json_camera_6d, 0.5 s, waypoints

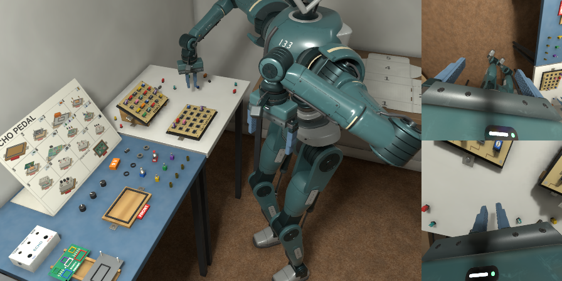R -87 -257 1697, 4 75 66, -98 17 -13, 20. L 151 -6 938, 4 77 64, -68 -45 58, 110. Base. Camera 1817, -4 -76 -65
{"right": {"position": [-0.087, -0.257, 1.697], "rotation": [0.211, 0.636, -0.742, -0.977, 0.168, -0.134], "gripper": 0.020}, "left": {"position": [0.151, -0.006, 0.938], "rotation": [-0.728, 0.463, -0.505, -0.684, -0.447, 0.577], "gripper": 0.110}, "base": [0.000, 0.000, 0.000]}

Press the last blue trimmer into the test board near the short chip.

{"right": {"position": [-0.074, -0.288, 1.770], "rotation": [0.587, 0.519, -0.622, -0.809, 0.406, -0.425], "gripper": 0.020}, "left": {"position": [0.151, -0.006, 0.938], "rotation": [-0.728, 0.463, -0.505, -0.684, -0.447, 0.577], "gripper": 0.110}, "base": [0.000, 0.000, 0.000]}
